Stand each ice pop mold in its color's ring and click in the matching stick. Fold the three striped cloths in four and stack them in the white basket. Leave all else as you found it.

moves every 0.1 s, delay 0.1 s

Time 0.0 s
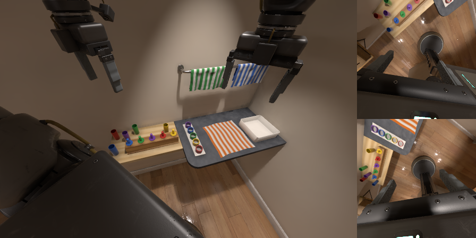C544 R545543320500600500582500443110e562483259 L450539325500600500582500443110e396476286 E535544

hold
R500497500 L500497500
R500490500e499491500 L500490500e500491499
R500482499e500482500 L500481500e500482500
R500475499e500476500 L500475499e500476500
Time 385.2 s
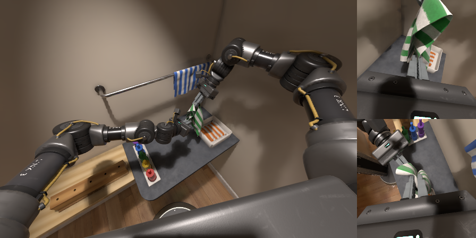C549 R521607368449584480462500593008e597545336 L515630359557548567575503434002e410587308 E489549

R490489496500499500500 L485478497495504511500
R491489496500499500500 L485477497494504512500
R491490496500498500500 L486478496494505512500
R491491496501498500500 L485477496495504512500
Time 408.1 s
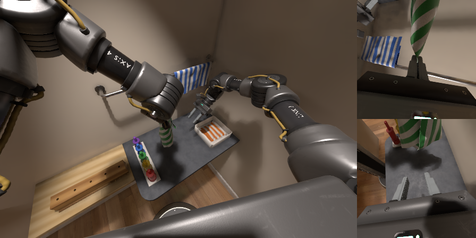C549 R520643372440571463448500585040e580565340 L479590360492555583400500490002e447504304 E489549

hold
hold
hold
hold
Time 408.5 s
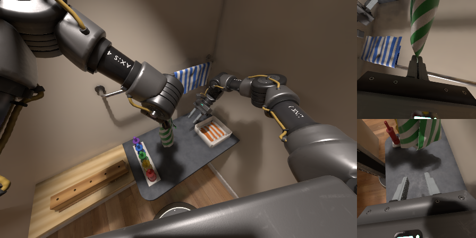C549 R520643372440571463448500585040e580565340 L479590360492555583400500490002e447504304 E489549

hold
hold
hold
hold
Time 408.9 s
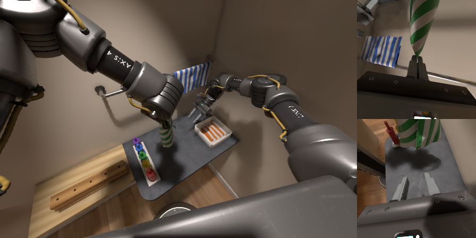C549 R520643372440571463448500585040e580565340 L479590360492555583400500490002e447504304 E489549

hold
hold
hold
hold
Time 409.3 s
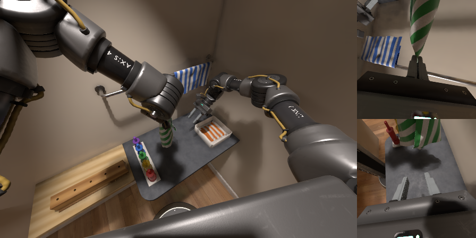C549 R520643372440571463448500585040e580565340 L479590360492555583400500490002e447504304 E489549

hold
hold
hold
hold
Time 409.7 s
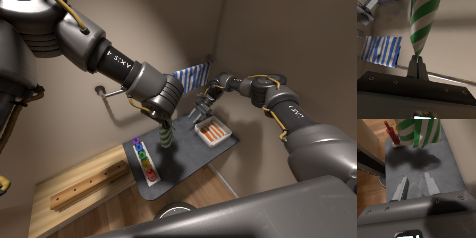C549 R520643372440571463448500585040e580565340 L479590360492555583400500490002e447504304 E489549

hold
R498500496500503500500
R497500494500507500503
R495499491500512500500
R494497490500515500500
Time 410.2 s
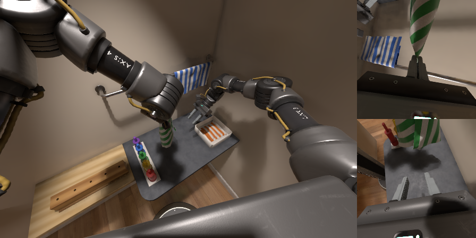C549 R520643370438571467453500588041e585566339 L479590360492555583400500490002e448504304 E489549

R494497489500516500495
R494497489500516500494
R493498489500516500500
R492498489500516500504
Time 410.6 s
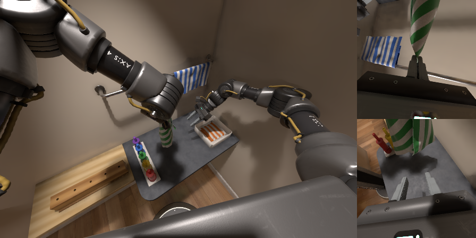C549 R517642366432571481473500596038e599572332 L479590360492555583400500490002e447505304 E489549

R493498489500516500500
R493498488500516500500
R494497488500516500500
R494497489500516500500
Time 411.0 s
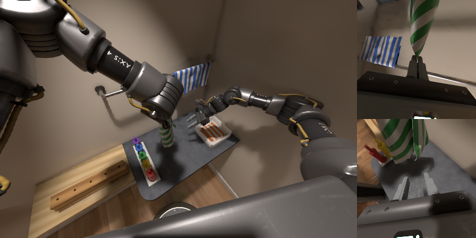C549 R514641362430572496495500600037e609577326 L479590360492555583400500490002e447504304 E489549

R494498489500516500503e511505491
R493499490501516500500
R493499491502515503495
R493499493503514506494 L500500500
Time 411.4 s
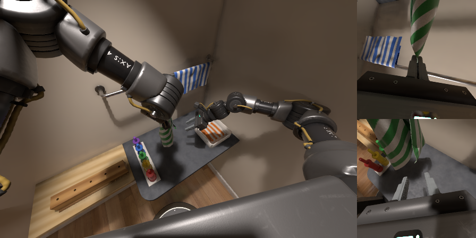C549 R511640358431572512517500598040e614580322 L479590360492555583400500490002e447505304 E489549

R492499495504514508500
R492499495504514508500
R493499495504513508500
R492499495504513508500
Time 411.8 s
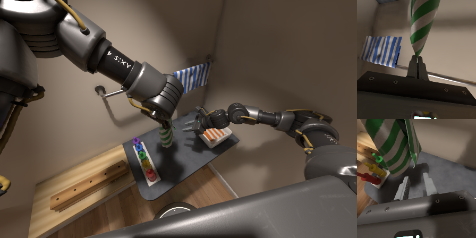C549 R508640356429564529536498593034e617586317 L479590360492555583400500490002e447505304 E489549

R492500496504513508500
R492499495504514508503
R493499495505514508500
R493499495505514508496
